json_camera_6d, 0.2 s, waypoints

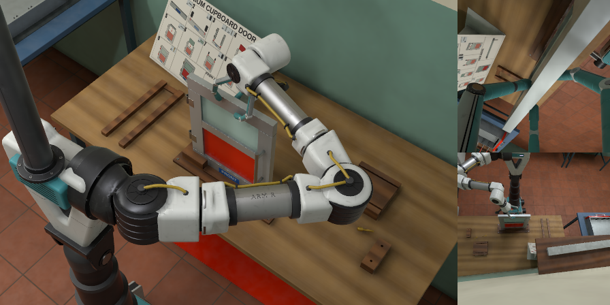R 10 -134 1634, -27 29 92, -66 64 -40, 41, tips 0 -10 200, 31 17 199, -30 18 199. Base. Camera 1569, 0 -61 -79
{"arm": {"position": [0.010, -0.134, 1.634], "rotation": [0.700, 0.714, -0.014, -0.659, 0.638, -0.397], "gripper": 0.041, "thumb": [0.000, -0.010, 0.200], "index": [0.031, 0.017, 0.199], "middle": [-0.030, 0.018, 0.199]}, "base": [0.000, 0.000, 0.000]}

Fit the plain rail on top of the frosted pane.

{"arm": {"position": [0.011, -0.127, 1.642], "rotation": [0.699, 0.715, -0.013, -0.660, 0.638, -0.396], "gripper": 0.039, "thumb": [0.000, 0.014, 0.191], "index": [0.031, -0.001, 0.197], "middle": [-0.032, 0.001, 0.197]}, "base": [0.000, 0.000, 0.000]}
